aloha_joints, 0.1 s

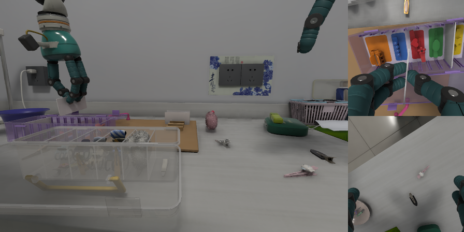R joints 137 52 -71 105 112 -98 -4, 438 -32 942, 0 0 -100, 0 100 0, 126, tips 0 -75 146, 12 74 147, -12 74 147. L joints 127 133 -91 119 -78 85 124, 364 501 859, 11 0 -99, -35 94 -4, 0, tips 0 8 145, 12 -6 146, -12 -7 146. Torso joints 305. Base. Head 34 10. Camera 163 53 884, 81 56 -17, 56 -83 0
[2.219, 2.313, -1.592, 2.079, -1.353, 1.484, 2.167, 0.00, 0.000, 0.008, 0.145, 0.012, -0.006, 0.146, -0.012, -0.007, 0.146, 2.395, 0.908, -1.246, 1.834, 1.961, -1.706, -0.067, 1.00, 0.000, -0.075, 0.146, 0.012, 0.074, 0.147, -0.012, 0.074, 0.147, 0.305, 0.000, 0.000, 0.000, 0.599, 0.174]

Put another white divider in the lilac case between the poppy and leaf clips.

[2.196, 2.396, -1.584, 2.091, -1.349, 1.476, 2.242, 0.00, 0.000, 0.002, 0.142, 0.012, -0.001, 0.144, -0.012, -0.002, 0.144, 2.395, 0.907, -1.247, 1.833, 1.961, -1.706, -0.067, 1.00, 0.000, -0.075, 0.146, 0.012, 0.074, 0.147, -0.012, 0.074, 0.147, 0.305, 0.000, 0.000, 0.000, 0.599, 0.174]
